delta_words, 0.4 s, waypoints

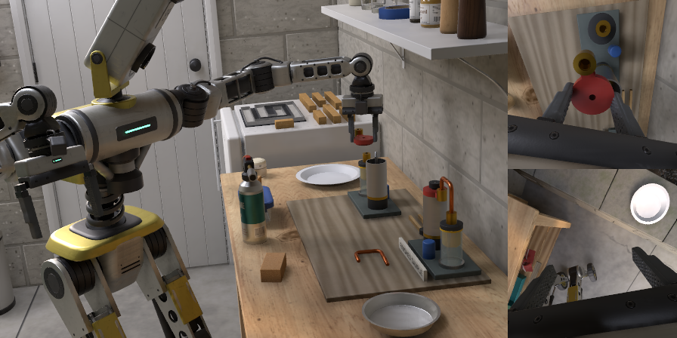R -357 426 1161, 16 97 -16, -72 0 -70, 110. L 272 541 1980, 0 100 0, 97 0 -24, 53. Base. Camera 772, -2 29 96, 100 8 0

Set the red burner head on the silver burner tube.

R right 0 L right 6 down 4 near 2 cw 3 close 6 B500500500
